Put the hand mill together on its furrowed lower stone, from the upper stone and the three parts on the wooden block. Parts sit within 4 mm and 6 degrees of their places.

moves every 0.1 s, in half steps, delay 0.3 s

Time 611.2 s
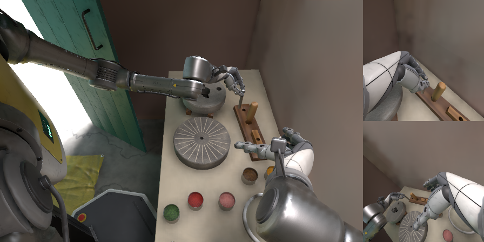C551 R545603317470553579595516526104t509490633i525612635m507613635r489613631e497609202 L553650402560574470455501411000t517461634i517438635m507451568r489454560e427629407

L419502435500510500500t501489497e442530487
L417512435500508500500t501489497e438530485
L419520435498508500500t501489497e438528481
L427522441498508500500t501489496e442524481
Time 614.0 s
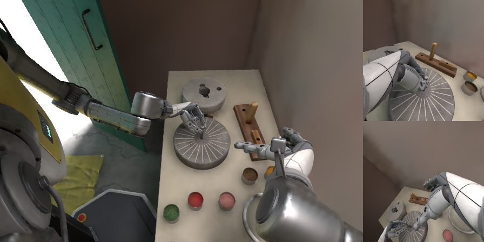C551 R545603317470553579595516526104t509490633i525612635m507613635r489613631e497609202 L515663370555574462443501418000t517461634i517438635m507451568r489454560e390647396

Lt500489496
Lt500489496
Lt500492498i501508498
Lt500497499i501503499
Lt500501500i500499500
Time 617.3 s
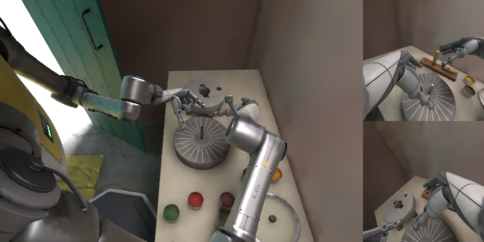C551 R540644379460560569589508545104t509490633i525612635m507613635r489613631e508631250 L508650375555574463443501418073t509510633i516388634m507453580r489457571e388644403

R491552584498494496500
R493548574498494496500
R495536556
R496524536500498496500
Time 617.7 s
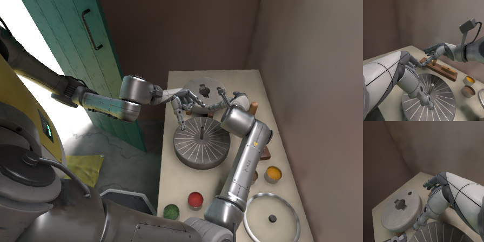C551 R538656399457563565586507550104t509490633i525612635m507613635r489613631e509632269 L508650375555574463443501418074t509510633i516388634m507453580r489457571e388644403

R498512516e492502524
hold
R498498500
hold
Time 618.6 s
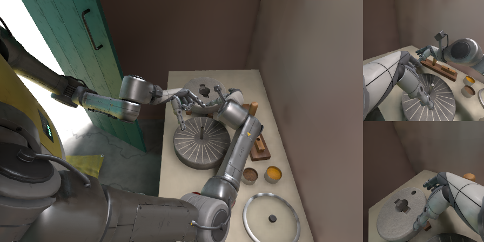C551 R537664410457564563585505553104t509490633i525612635m507613635r489613631e508631282 L508650375555574463443501418074t509510633i516388634m507453580r489457571e388644403

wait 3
R498496498
L498490510
R498498498 L496466538498498500500e506478544
L495430572496496498500e509454586
L493398590494496496500e511432610
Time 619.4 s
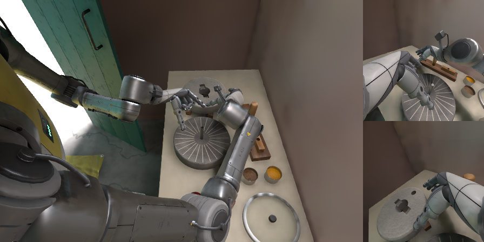C551 R537664410457564563585505553104t509490633i525612635m507613635r489613631e508631282 L508650375555574463443501418074t509510633i516388634m507453580r489457571e388644403

L489388584e511424608
L487406558498500498500e507434584
L490444528e502460548
hold
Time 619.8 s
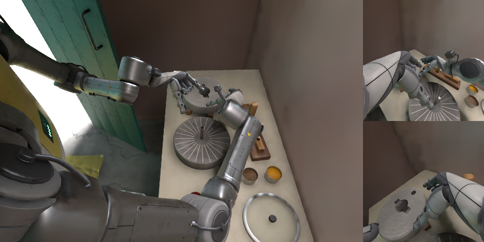C551 R537664409457564563585505553104t509490633i525612635m507613635r489613631e508631282 L508640386557573462444500417074t509510633i516388634m507453580r489457571e389636418

L498496498
hold
hold
hold
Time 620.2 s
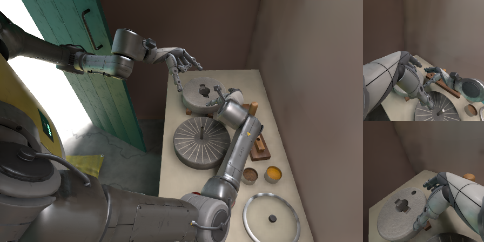C551 R537664410457564563585505553104t509490633i525612635m507613635r489613631e508631282 L506624396558571461445499417074t509510633i516388634m507453580r489457571e390626429

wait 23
L496504516
L494510540498500498500
L491518564496498496500
L489528582494498496500e444482521
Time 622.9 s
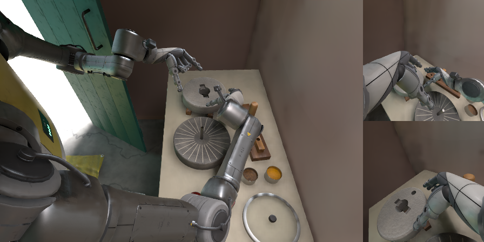C551 R537664410457564563585505553104t509490633i525612635m507613635r489613631e508631282 L506625396558571461445499417074t509510633i516388634m507453580r489457571e390627429

L487542590494498496500e442480519
L487552592496496496500e446484513
L489562588496496496500
L491570582
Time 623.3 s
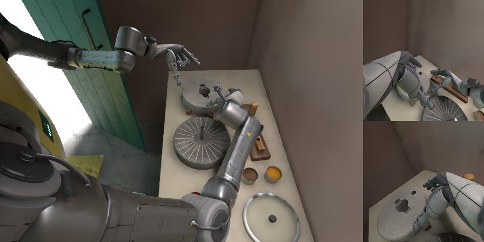C551 R537664410457564563585505553104t509490633i525612635m507613635r489613631e508631282 L504630411560569459445498416074t509510633i516388634m507453580r489457571e381624432

L491578574496496498500
L491584566496496498500
L493580558
L493574550498498498500
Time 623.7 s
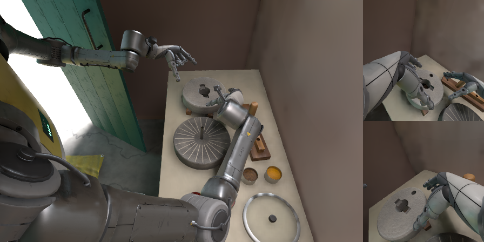C551 R537664410457564563585505553104t509490633i525612635m507613635r489613631e508631282 L503644430561567458446496416074t509510633i516388634m507453580r489457571e370621434

L494556536
L496536524500498498500e506504496
L498516510
L498504502
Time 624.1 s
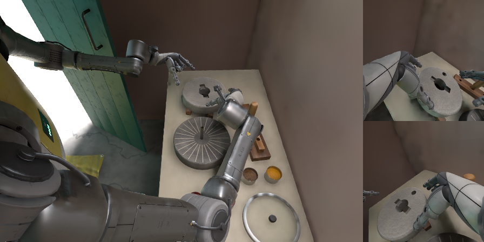C551 R537664410457564563585505553104t509490633i525612635m507613635r489613631e508631282 L501661443563565457447494415074t509510633i516388634m507453580r489457571e368624432

hold
hold
hold
hold
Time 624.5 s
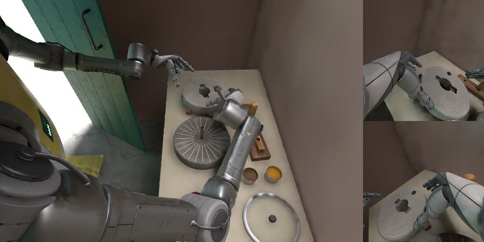C551 R537664410457564563585505553104t509490633i525612635m507613635r489613631e508631282 L501664445564564457448495415074t509510633i516388634m507453580r489457571e368624431

hold
L502496496
hold
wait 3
Li501500500m500500504
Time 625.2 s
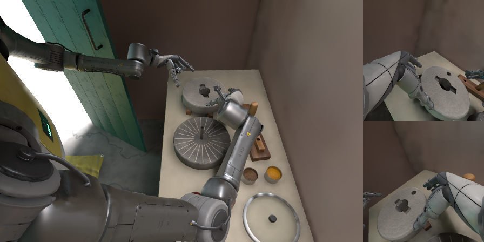C551 R537664410457564563585505553104t509490633i525612635m507613635r489613631e508631282 L501664445564564457448495415074t509510633i516388634m507453580r489457571e368624431

Li504500500m499495523
Li507500501m499472546
Li507500500m500446548
Li505500501m501442531
Li503500500m501463509
Lm501481500
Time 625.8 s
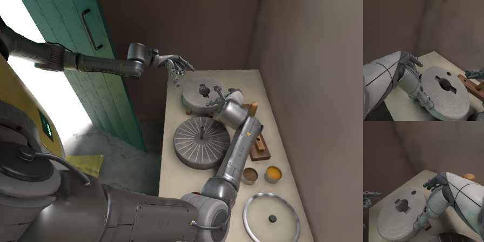C551 R537664410457564563585505553104t509490633i525612635m507613635r489613631e508631282 L501664445564564457448495415080t509510633i522388635m505440616r489457571e368624431

hold
hold
hold
Rr500493501
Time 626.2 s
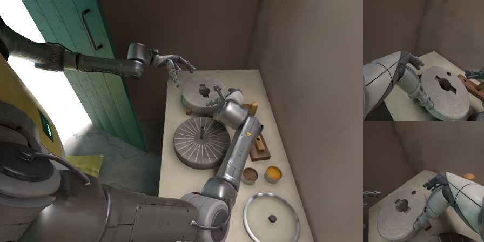C551 R537664410457564563585505553104t509490633i525612635m507613635r489613631e508631282 L501664445564564457448495415104t509510633i526388635m507390635r489457571e368624431

Rr499465497
Ri501500500r500435471
Rr500442448
Rr503468446
Rr501493467
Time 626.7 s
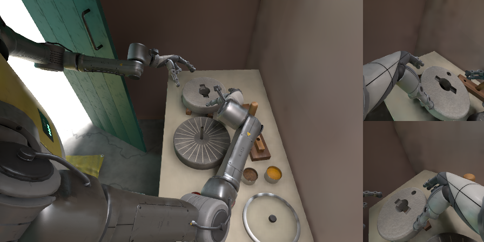C551 R537664410457564563585505553104t509490633i525612635m507613635r488602632e508631282 L501664445564564457448495415104t509510633i526388635m507387635r489457571e368624431

hold
Rr500500496
R500506498 L498506498
R500524498 L498522498
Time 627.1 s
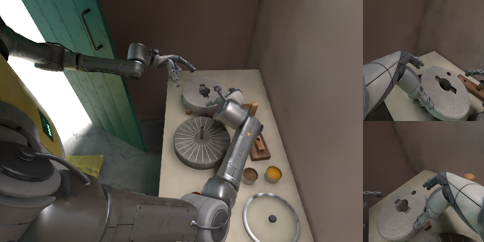C551 R537664410457564563585505553104t509490633i526612635m507613635r489544575e508631282 L501664445564564457448495415104t509510633i526388635m507387635r489457571e368624431

R498540496 L500540496
R498550496 L500550496
R496552498 L500550496
R494544502 L502544494500498500500
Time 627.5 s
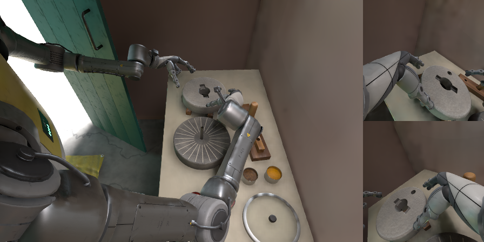C551 R537666410457564563585505553104t509490633i526612635m507613635r489544571e508631282 L501666445564564457448495415104t509510633i526388635m507387635r489457571e368625430

R492530504 L506530490
R488514508 L510514486
R484504512 L514504484
R482498514e490502518 L516498482
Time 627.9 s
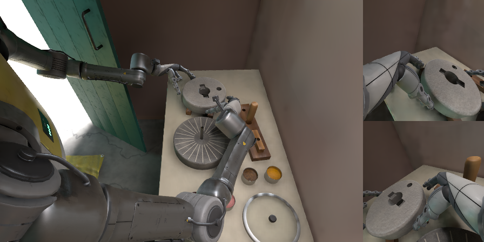C551 R536677410457564563585505553104t509490633i526612635m507613635r489544571e505633284 L501677445564564457448495415104t509510633i526388635m507387635r489457571e371630425

R480498514498500502500e490502518 L516498480
R478498516i501495502 L518496476i502504502
R474496520i502493503 L522496474i503507503
R472496522t501504502i503490504 L526496474t500496501i503510504m500501501
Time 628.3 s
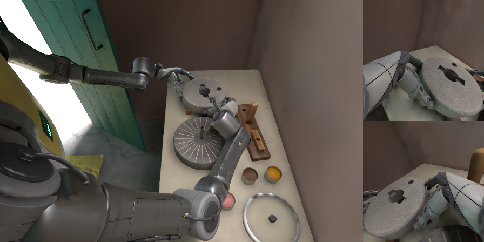C551 R534679412457564564585505552104t509489633i524616633m507613635r489544571e504634286 L504679442564564458449495414104t509511633i524384633m507387635r489457571e373633422

R470498524t501507502i503488504 L528496474t501494502i504514505
Rt501510504i504485506m503498501 L526498474t501492503i504516506m501504502
Rt502512504i505483506m503497501 Lt501490503i507518506m502505501
Rt502514505i506481506m504495501 Lt502488504i507520507
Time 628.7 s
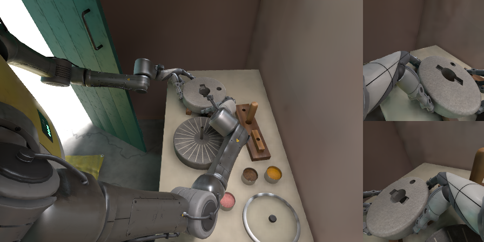C551 R533679414458565564586506551104t508483631i521621631m505615635r489544571e503634288 L505679441564565460450495413104t508516631i521378631m506385634r489457571e374634420

Rt502516505i506479507 L522498474t502486505i508522507m503506501
Rt502518506i506477508m504493502 Lt502484505i508523507
Rt503519506i506475508 Lt502483506i508525508m503507502
Rt503521506i507473508m504492502 Lt502482506i507527508
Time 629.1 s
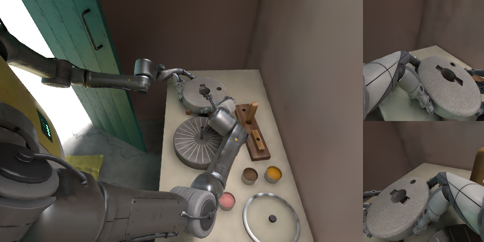C551 R532679414459565564587505550104t508482630i521622631m505616634r489544571e502634288 L505679441564565460451495413104t508518630i521379631m505384635r489457571e375635419

Rt503523507i507472508m504492502 Lt503480506i507528508m502508502
Rt503525507i507471508 Lt503478506i507528508m502508501
Rt504527507i507469508m503492501 Lt503477507i507528508
Rt504529507i507468508m503491501 Lt503475507i508529508m502508501
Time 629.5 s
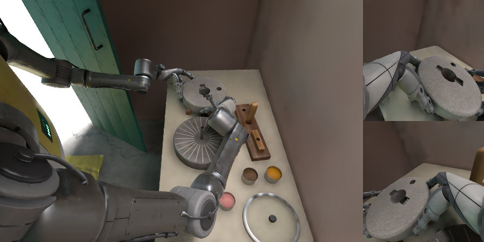C551 R533679414459565564587506549104t508481630i522620632m506615635r489544571e502634288 L505679441564565460452495413104t508518630i522380632m507385635r489457571e375635419

Rt504530508i507466508 Lt504474507
R472496520502490500500t505532508i507465508m502491501 Lt504472507i508530508m502508501
Rt505534508i507465508 Lt504471507i508530508m502509501
Rt505536508i507464507 Lt504469507i509531508
R470494520t505538508m501491501 L524494472t505468507i509532508m501509501
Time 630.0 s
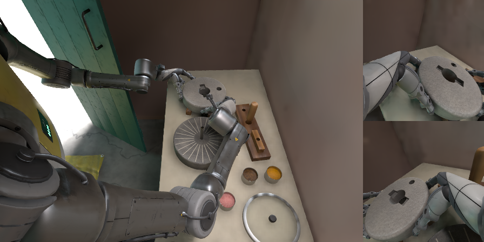C551 R533679414460565564587506549104t508481630i524619632m508614635r489544571e502634288 L505679441565565461452495412104t508517630i523381632m507386635r489457571e375635419

R470488520t506539508i506463507 L524490472t505466507
R470484520t506541507i506462507 L526484472t505465507i508533508
R470480520t506542507m501490501 L526480470t505464507i508534508m500510501
R470474520i507462507 L526476470t505463507e518486520
R470470520i507461508m500489502 L524472470t506462506i508535508m500510501e518484522
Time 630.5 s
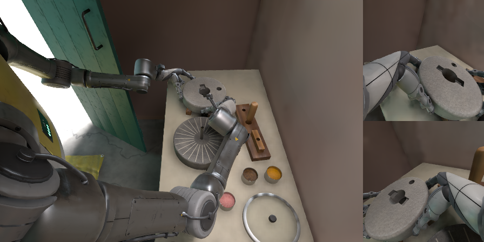C551 R533679414460565564587507548104t508482630i525619632m508614635r489544571e502634288 L505679441564565461452494412104t508517631i524380632m508386635r489457571e375635419

R470466522i507460508 L524468470t506462506i509536508m500510501e518488518
R468462520t506539506m501488502 L522464470t506462506e520490514
R468462520t506538506i507458508m501487501 L522464468t506461506i509537508e520492512
R468462520m501487501 L522464468t506462506i509538508m500511501e520492510
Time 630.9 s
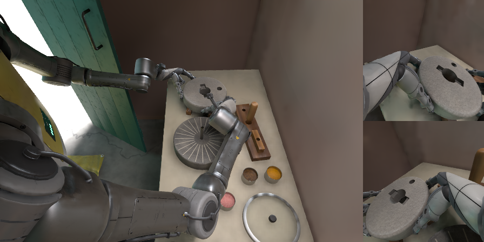C551 R533679414459566563587507549104t508484631i525621631m507615635r489544571e503634287 L505679441564566460452493412104t508515631i524380632m507386635r489457571e374634421

R470466520t505536506 L524470470t505463506i509539508e522494508
Ri507457508m502487501 Lt505464506i509540508e522496506
Rt505535506 L524478470
Rt505534506 Lt505465506i509541507
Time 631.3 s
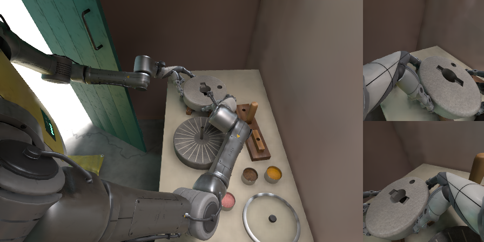C551 R533676414459566563587507549104t508485631i525621631m506614635r489544571e503634286 L505676441564566460452493412104t508515631i524380632m507386635r489457571e373633422

Rm502487501
Rt505533506 Lt505466506i509542507
R468474520m502487501 L524478468
R468470514t505532507 L524472464t505467506
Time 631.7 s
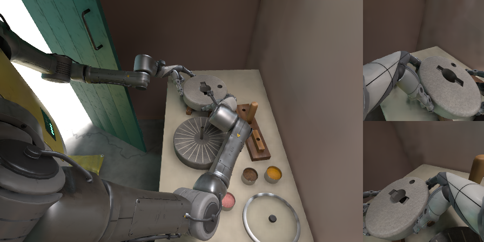C551 R533675414459566563587507549104t508484631i525621632m506614635r489544571e503634286 L505675441564566460452493412104t508515631i524381632m506387635r489457571e373632423

R466462506506492500500m502486502 L522464456500512492500m501510501
R464452498506494500500t504531507 L521454448t505468507
R464442490 L519446440502512492500
R462436482506492500500t505533507i507458507m502487501 L519438434502514492500t505468507
R462432476506494502500e498506478 L519434430500514492500
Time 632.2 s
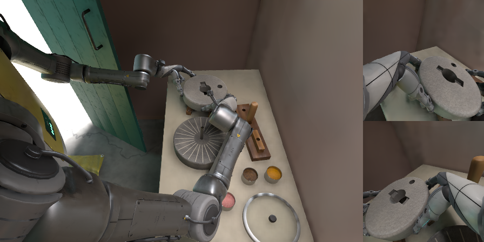C551 R533675413460566563587507549104t508484631i526621632m506613635r489544571e503635284 L505674440563566460452493412104t508515631i524381632m506387635r489457571e373632423

R462430472504494502500t505534507e496506476 L517430426500516492500t505467507
R460428470504494500500t505536507 L515430426
R462430468506494500500 L515432424500514492500t505466507
R462436464506494502500 L515436420500516494500m502509501
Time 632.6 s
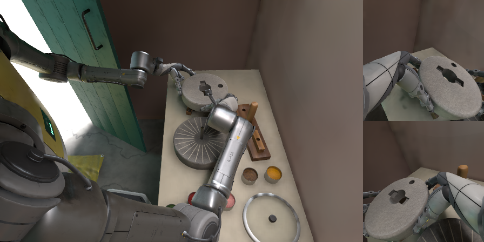C551 R532667406462566565588506546104t508483631i526620632m507612636r489544571e502637276 L505667434563566459450493413104t508515631i524381632m506388635r489457571e371632423

R462444460506494502500t505536507m502488501 L515440416500516494500t505465506
R462450458506494502500 L515446414500516492500t505464506i510542507
R462458454504494500500t505537507 L513456410500516492500
R460462452504494500500e490502460 L511462408500516492500e524508492
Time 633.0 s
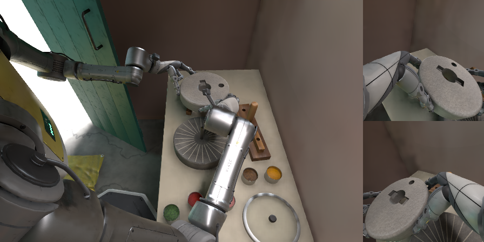C551 R530655393465566566590506543104t508483631i527619632m507612636r489544571e500638266 L503656423561566456447493416104t508515631i524381632m507388635r489457571e370631424

R459472448506494500500 L511470406500516492500t505463506e526512488
R461478448506494502500 L511476406500516492500e526514484
R461482448506496502500 L511480404500516492500t506462506
R463482450506496500500 L511482406500516494500
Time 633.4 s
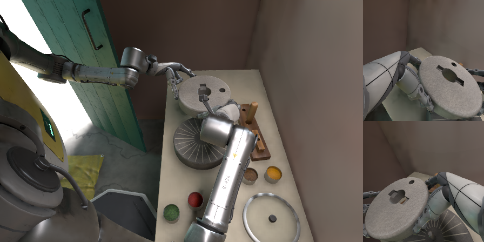C551 R528650380468567567592506539104t508484631i527620632m507613635r489544571e497639254 L502650410559566454443493418104t508515631i524381632m507388635r489457571e371632422

R462486452504494500500 L509486408500516494500t506463506
R464492456504494500500m501487500 L509490410498516492500m501508501
R466502466506494500500t505537506 L509500420498514492500t505464506
R468512478 L509510430498514492500
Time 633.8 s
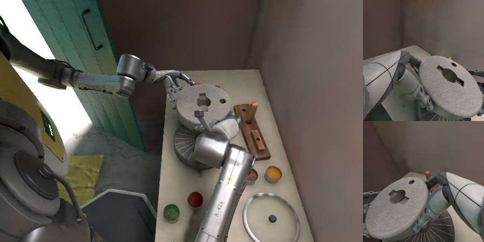C551 R525649366470566569594506535104t508484631i527620632m507613635r489544571e490639240 L502649398558566451440493420104t508515631i524381632m507388635r489457571e372636417

R470520492504492502500m501487501e486500484 L511520444
R472526504 L514522454t505465506
R474528514 L512526462e510508488
R474530520m501486502 L512528466t505466506
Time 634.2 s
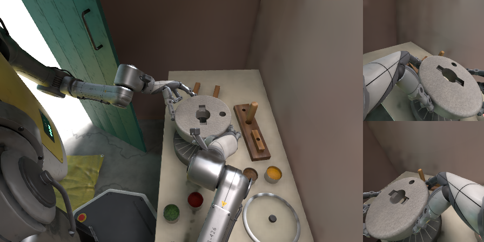C551 R523651354473566570595505532104t508484631i527620632m507613635r489544571e484638228 L501652386556566449437493423104t508515631i524381632m507388635r489457571e372640411

R476528524t505535507 L514526470
R476524524 L514524470500510492500
R474518524t505534507i505457508 L514516470t505467507
R474510524m501486502 L514508470
